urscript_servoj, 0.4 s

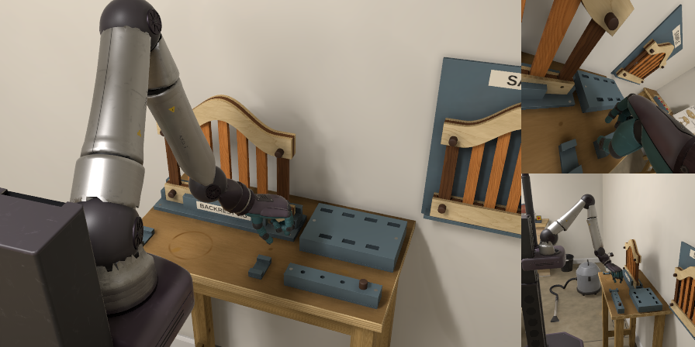R joints -15 52 -19 120 53 -31 -3, 496 -125 897, 8 -19 -98, 67 -72 20, 15, tips 15 25 124, 15 68 125, 6 43 74, -10 40 66, -21 39 60. Torso joints 783. Base. Camera -539 -475 1761, 79 29 -54, 34 -94 -2
servoj([-0.2616, 0.9144, -0.3377, 2.0903, 0.9310, -0.5355, -0.0462])
rq_move(214)
set_thumb([0.015, 0.025, 0.124])
set_index([0.015, 0.068, 0.125])
set_middle([0.006, 0.043, 0.074])
set_ring([-0.010, 0.040, 0.066])
set_little([-0.021, 0.039, 0.060])
set_torso([0.783])
set_base([0.000, 0.000, 0.0000])

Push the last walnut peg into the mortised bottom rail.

servoj([-0.0832, 0.9533, -0.4909, 2.0080, 0.6335, -0.3841, -0.2737])
rq_move(215)
set_middle([0.006, 0.043, 0.075])
set_base([0.000, 0.000, 0.0002])
